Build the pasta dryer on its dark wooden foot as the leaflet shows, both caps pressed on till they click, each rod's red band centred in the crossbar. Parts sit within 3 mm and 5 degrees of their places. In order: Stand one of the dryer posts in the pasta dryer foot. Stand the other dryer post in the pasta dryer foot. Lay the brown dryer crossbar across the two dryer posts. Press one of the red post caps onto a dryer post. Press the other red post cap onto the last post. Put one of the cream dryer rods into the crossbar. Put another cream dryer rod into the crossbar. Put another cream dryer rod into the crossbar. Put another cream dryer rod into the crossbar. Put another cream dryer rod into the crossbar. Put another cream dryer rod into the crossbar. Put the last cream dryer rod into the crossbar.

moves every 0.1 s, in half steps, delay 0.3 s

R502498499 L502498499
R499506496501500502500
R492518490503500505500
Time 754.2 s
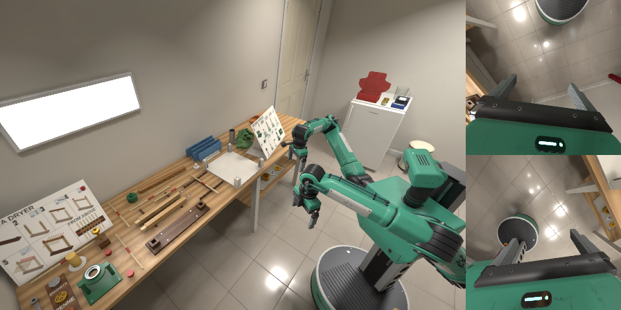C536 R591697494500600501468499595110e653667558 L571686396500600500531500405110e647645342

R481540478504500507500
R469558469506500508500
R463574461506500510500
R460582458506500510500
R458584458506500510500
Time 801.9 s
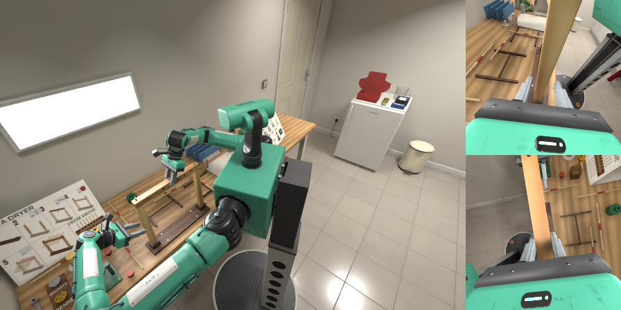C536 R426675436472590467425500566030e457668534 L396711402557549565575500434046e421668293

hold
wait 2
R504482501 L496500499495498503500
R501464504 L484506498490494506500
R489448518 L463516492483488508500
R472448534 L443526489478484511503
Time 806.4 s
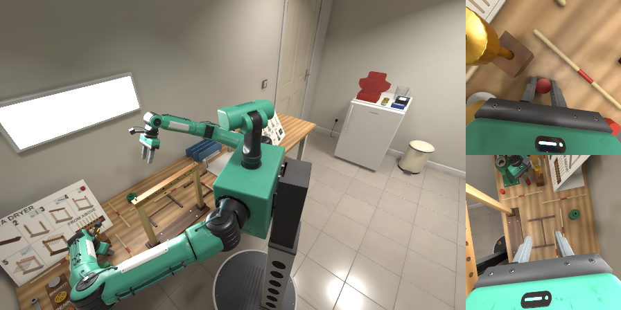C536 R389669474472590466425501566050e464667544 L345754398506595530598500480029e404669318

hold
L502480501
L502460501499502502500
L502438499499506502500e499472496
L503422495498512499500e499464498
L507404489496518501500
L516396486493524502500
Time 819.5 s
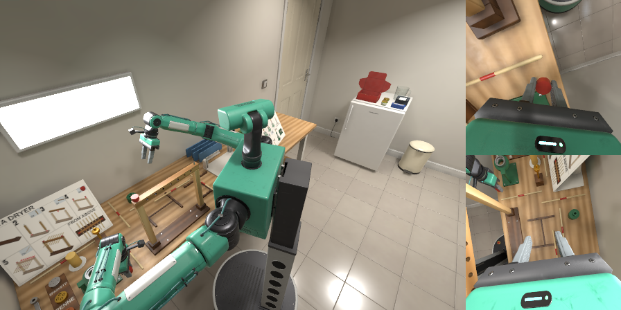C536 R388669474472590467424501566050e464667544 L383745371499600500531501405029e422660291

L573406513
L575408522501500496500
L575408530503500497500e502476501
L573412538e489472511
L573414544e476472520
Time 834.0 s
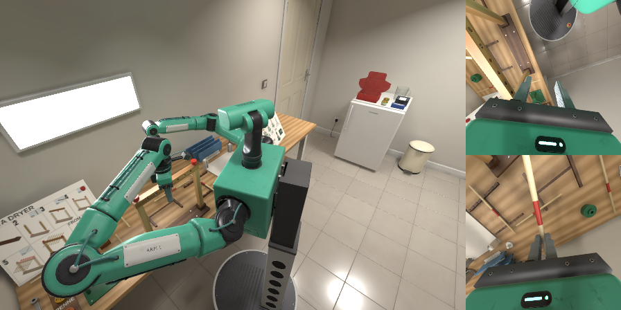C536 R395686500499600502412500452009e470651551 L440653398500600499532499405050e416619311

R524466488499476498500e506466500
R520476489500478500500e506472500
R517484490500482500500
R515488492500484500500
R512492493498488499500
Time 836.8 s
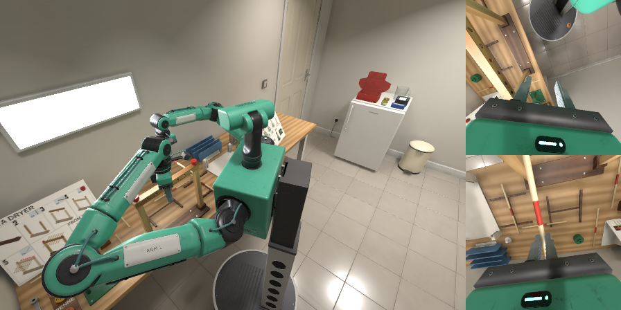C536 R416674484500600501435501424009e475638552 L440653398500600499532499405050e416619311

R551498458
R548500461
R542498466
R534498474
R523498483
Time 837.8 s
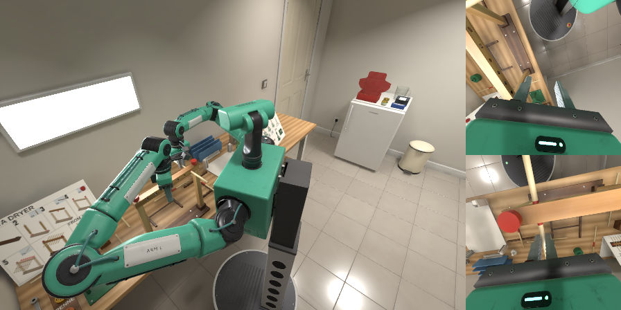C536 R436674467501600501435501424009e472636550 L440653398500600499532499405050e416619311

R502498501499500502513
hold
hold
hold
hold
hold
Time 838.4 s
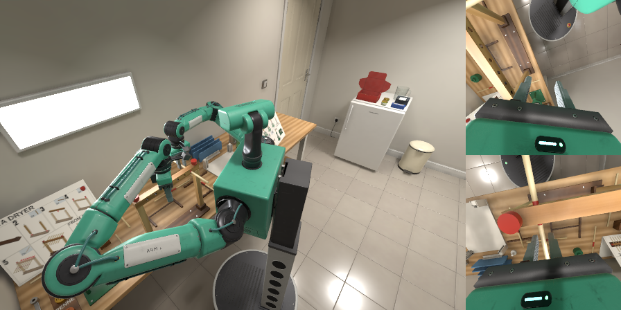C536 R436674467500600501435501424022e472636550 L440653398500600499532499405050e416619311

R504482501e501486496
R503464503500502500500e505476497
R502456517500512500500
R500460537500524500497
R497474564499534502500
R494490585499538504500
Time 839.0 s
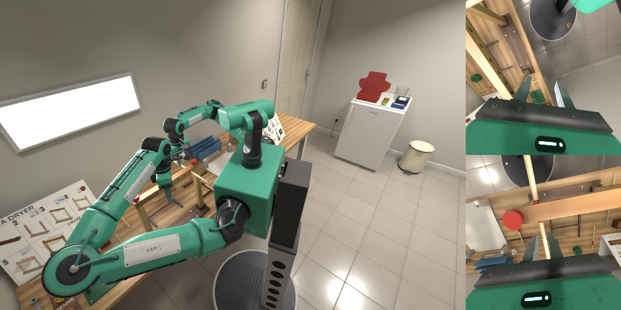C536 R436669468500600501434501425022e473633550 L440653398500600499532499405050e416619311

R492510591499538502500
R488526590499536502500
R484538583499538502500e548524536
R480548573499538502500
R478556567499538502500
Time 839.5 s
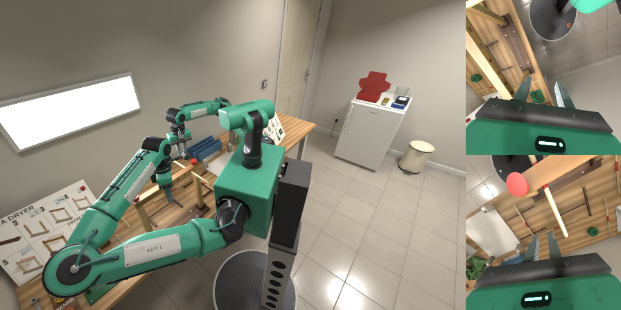C536 R434667486499600500414499449019e484634558 L440653398500600499532499405050e416619311

R478564560499536502497
R476572551499536502500
R474578543498538501500
R474582534498538501500e508536508
R471586530498538499500e501534504
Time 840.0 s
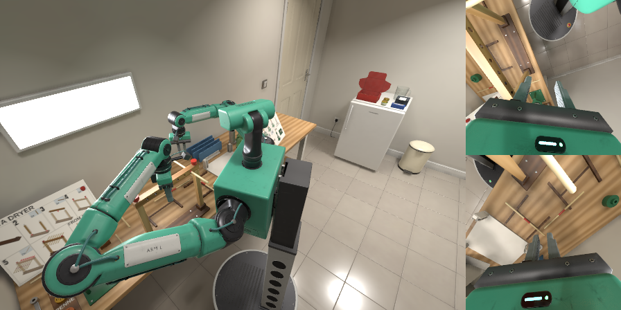C536 R427684505498600499401498484016e496644567 L440653398500600499532499405050e416619311

R471590521498538499500e494538500
R471594515498538501500e488544497
R473596509498536501500e485540494
R474596505498536501500
R475594500498536499500
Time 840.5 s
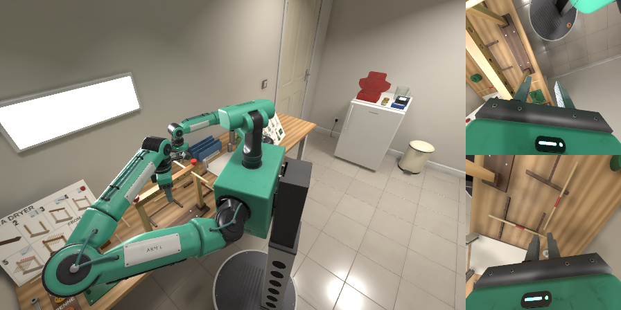C536 R420704512498600498401498515016e496651568 L440653398500600499532499405050e416619311

R476596496496538499500
R479590494496536501500
R485582494498534501500
R489562493498526499500
R495548495498522499500e488518491
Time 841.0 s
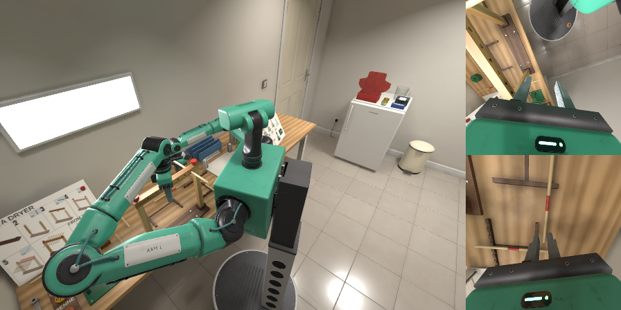C536 R413730513498600496412500548016e492663566 L440653398500600499532499405050e416619311

R499532498499516502500e493512494
R499520498499512502500
R501510498
R502504499500502500500
R502500501
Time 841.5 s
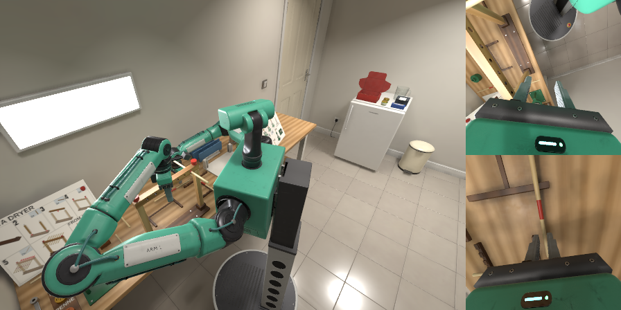C536 R410744512496600495424501565016e489671563 L440653398500600499532499405050e416619311

hold
hold
R502498499
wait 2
R502508499
R501520498
R500528500
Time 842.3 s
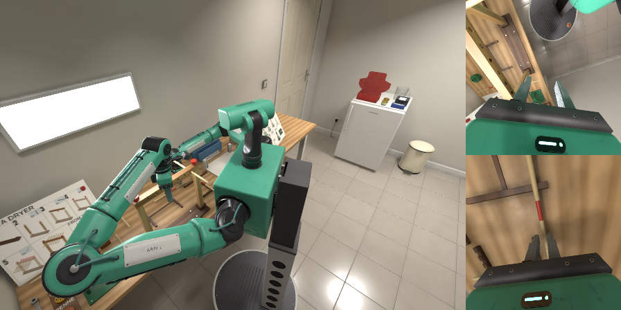C536 R410745512496600495425501566016e489672563 L440653398500600499532499405050e416619311

R500528500
R502526501
R502522499
R502512501
hold
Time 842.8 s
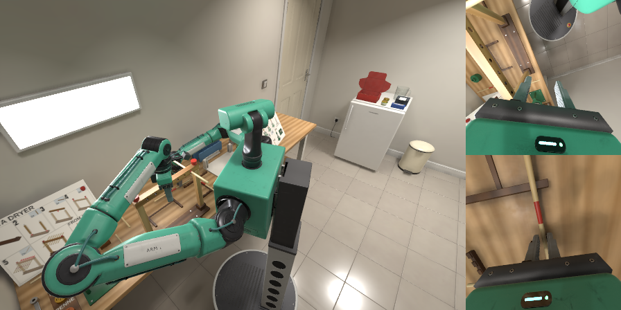C536 R410752512497600495425501566016e488675562 L440653398500600499532499405050e416619311

hold
R502498499500500500484
hold
hold
hold
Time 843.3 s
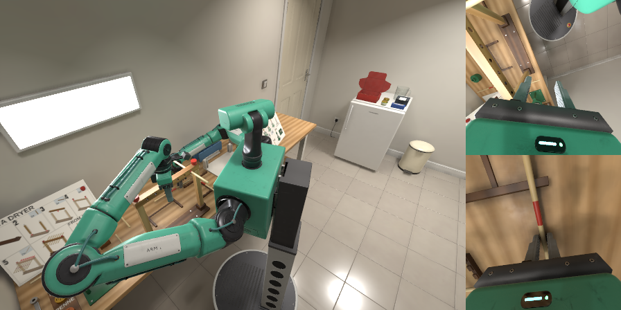C536 R410754512496600495425501566016e488676562 L440653398500600499532499405050e416619311

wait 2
R502480501
R500460500500498500500
R496446499502488501500
R490442499502474501500e488468499
R480440497502466501500
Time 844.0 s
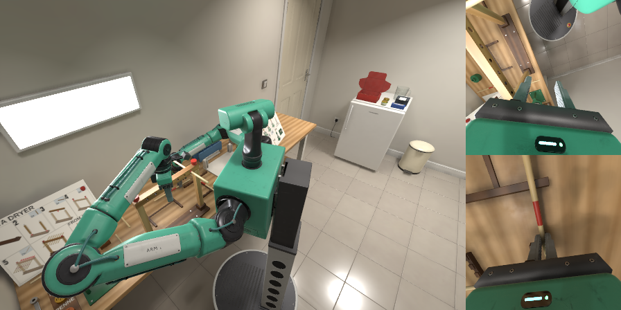C536 R410750512497600495425501566009e489674562 L440653398500600499532499405050e416619311

R473440493502464501500
R471442486504462501500
R467438483503462503500
R466436479504460501500
R469436475502462501500
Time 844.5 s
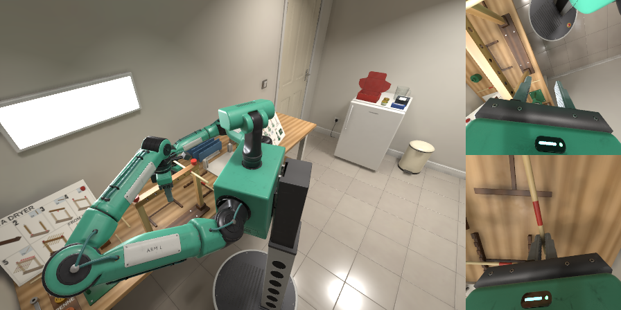C536 R405737511497600496411500545009e485668562 L440653398500600499532499405050e416619311

R468432471502462501500e462466473
R469432469502462501500e462466471
R471430463502460501500e459466468
R473430462502462501500e463470467
R474426460502462501500e460464462
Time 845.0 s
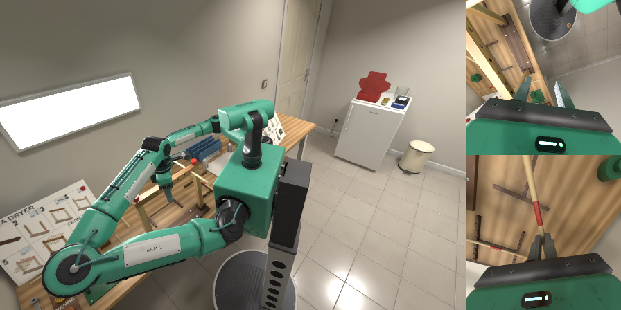C536 R395718504498600497400498507009e475659555 L440653398500600499532499405050e416619311

R474426458502462501500
R477428454502462501500
R478424453502460501500
R480426451502462499500
R482426450502462499500
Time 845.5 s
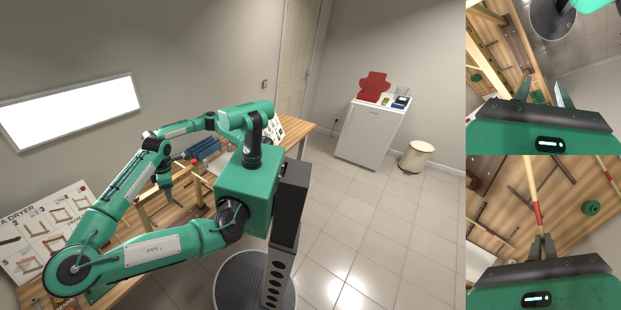C536 R388700493498600498404498472009e466650546 L440653398500600499532499405050e416619311

R487430449502462499500
R491434450502462501500e471462453
R495446455500468500500
R502456463500472500500
R505470472500478500500
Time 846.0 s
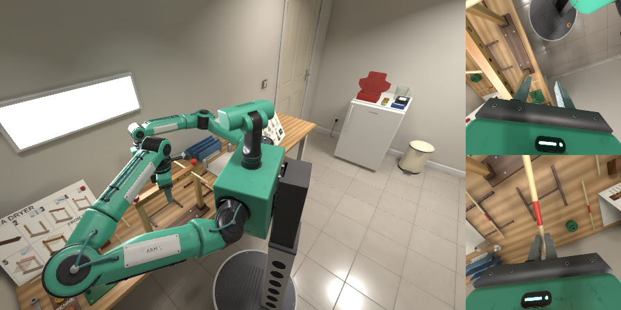C536 R383684481500600500417500444009e459643536 L440653398500600499532499405050e416619311

R508478479500482500500
R509488484501486498500
R509492488500490500500
R508494494500494500500
hold
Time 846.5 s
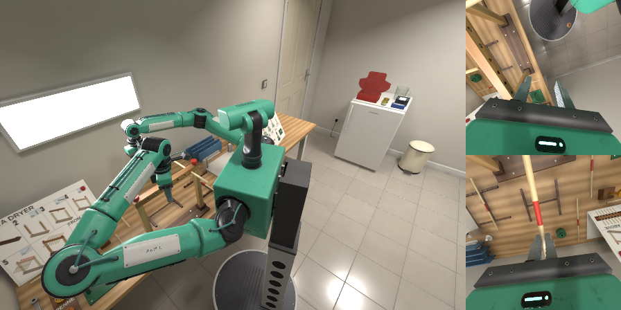C536 R383675473500600500432500427009e455637530 L440653398500600499532499405050e416619311

hold
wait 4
R509500498500500500507
R514500495
R517498492501500502500
R517498490
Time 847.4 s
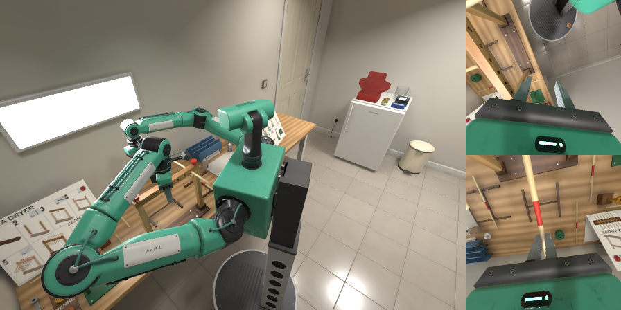C536 R384674472501600500435501424009e455637529 L440653398500600499532499405050e416619311

R518498488500500500507
R520498487
R523498483
R528498481e502494501
R533498476
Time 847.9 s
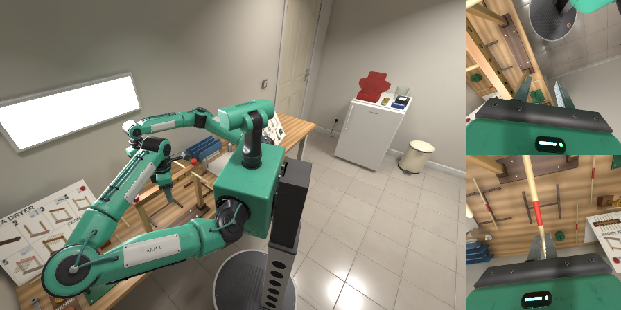C536 R388674469500600501434501424009e455637530 L440653398500600499532499405050e416619311

R536496473
R542498468
R548498461
R553498458
R553498458
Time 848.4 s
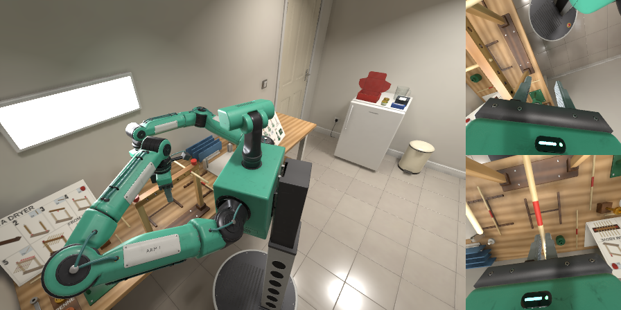C536 R394674463500600501435501424009e456636530 L440653398500600499532499405050e416619311

R553498458e498492493
R552498460
R547498463
R544500466
R534500474
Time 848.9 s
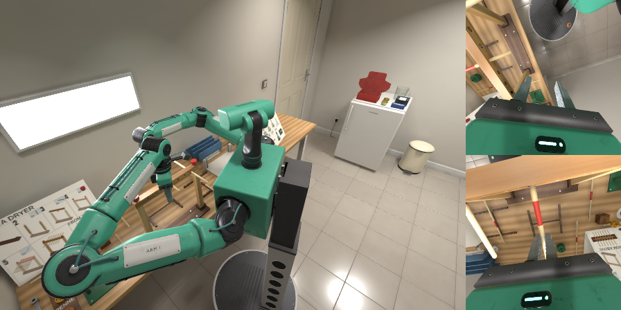C536 R407675453500600501435501424009e456635529 L440653398500600499532499405050e416619311

R523498483
R512498493
R507498498
hold
R504498501
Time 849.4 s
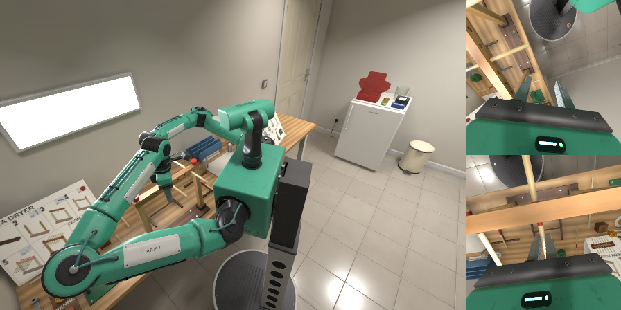C536 R416675444500600501435501424009e455634527 L440653398500600499532499405050e416619311

hold
hold
R504498501500500500513
hold
hold
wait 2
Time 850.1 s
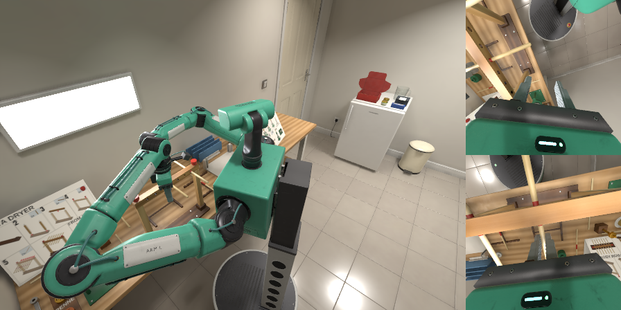C536 R416675444500600501435501424017e454634527 L440653398500600499532499405050e416619311

hold
R504482501
R505462505
R514446525e518472517
R524442550500500500503e535470540
R537452576e558458563
R543472594498500499500e570468577
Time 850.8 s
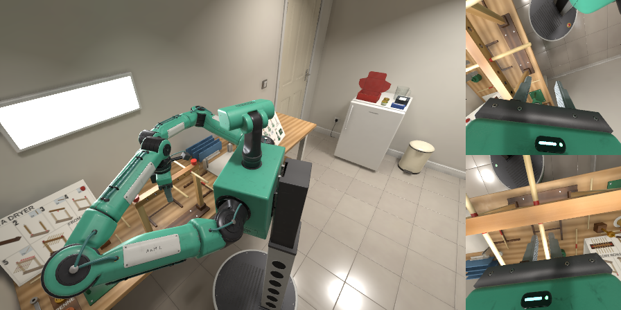C536 R417670445500600501435501424022e456630528 L440653398500600499532499405050e416619311

R546494599
R543510601
R540524598
R537534595500500500503e570536573
R533546592e571540567
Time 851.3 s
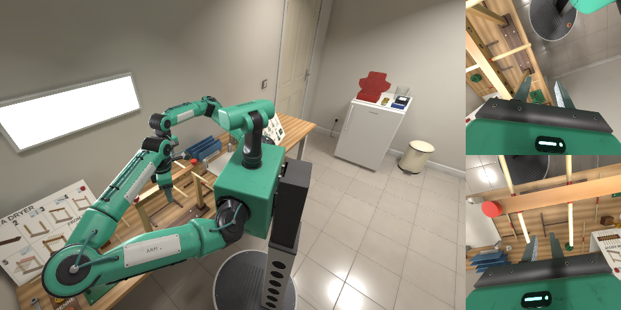C536 R425662464500600500435500424025e469625543 L440653398500600499532499405050e416619311

R532554589500500500503e571544560
R527564584e566550553
R524570579e566550547
R520580572e562550539
R519584567
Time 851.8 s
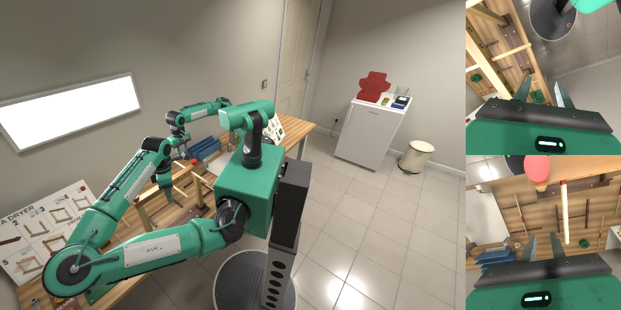C536 R434672488500600500435500424029e488635561 L440653398500600499532499405050e416619311

R514586562
R514588557
R511594553
R508596548e540538515
R505600543e528534510
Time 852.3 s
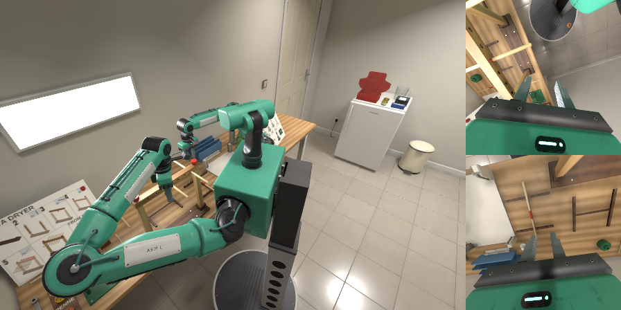C536 R439696508500600500435500424029e507651573 L440653398500600499532499405050e416619311

R504598538
R504600532
R501600527
R501590521
R500574515
